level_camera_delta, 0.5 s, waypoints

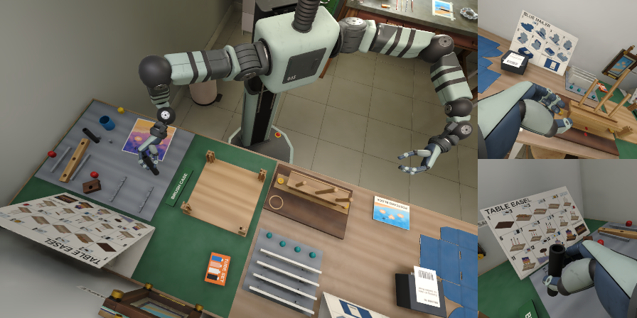R -306 807 336, 22 48 -85, -97 6 -22, 13, tips 13 26 104, 20 50 105, 5 53 105, -8 36 47. L 598 711 324, -93 37 5, -5 -26 96, 20, tips 12 -23 105, 18 -55 105, 3 -55 105, -10 -56 102. Base. Camera 962, 3 91 42, 100 -3 0

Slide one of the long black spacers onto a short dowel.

R589479428499471498487t499509498i500497499m500492497r500500500 L500500500500500500499t500500500i500500500m500501500r500500500 B500500500
